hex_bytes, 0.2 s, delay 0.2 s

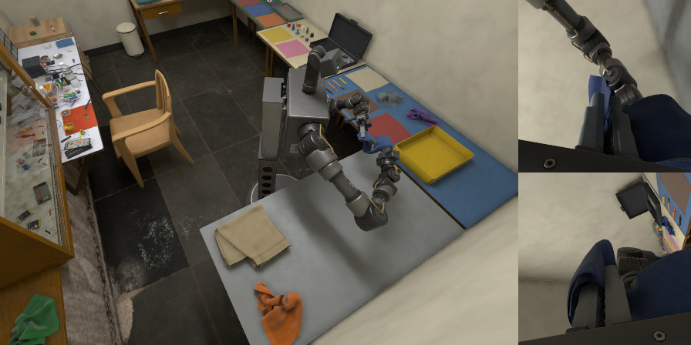R 686 1007 877, 19 -7 98, -32 94 13, 4. L 565 992 912, -19 0 -98, 45 89 -9, 4. Base. Camera 2038, 1 83 56, 100 -1 0

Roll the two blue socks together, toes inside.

7FB8048068097F99C7F6F80382B7FA8027FF84EF68800800800
